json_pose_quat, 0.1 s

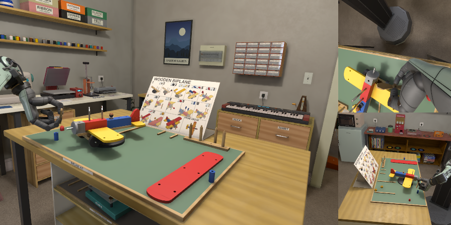R 496 -214 111, -6 -96 -28, -20 28 -94, 3, tips 22 39 128, 24 70 130, 8 53 76, -13 52 67. Base. Camera -401 -254 332, 89 -41 -22, -41 -91 5
{"arm": {"position": [0.496, -0.214, 0.111], "rotation": [0.081, 0.062, -0.797, 0.595], "gripper": 0.003, "thumb": [0.022, 0.039, 0.128], "index": [0.024, 0.070, 0.130], "middle": [0.008, 0.053, 0.076], "ring": [-0.013, 0.052, 0.067]}, "base": [0.000, 0.000, 0.000]}

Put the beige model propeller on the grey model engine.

{"arm": {"position": [0.473, -0.208, 0.110], "rotation": [0.110, 0.170, -0.757, 0.621], "gripper": 0.000, "thumb": [0.022, 0.044, 0.126], "index": [0.025, 0.065, 0.128]}}
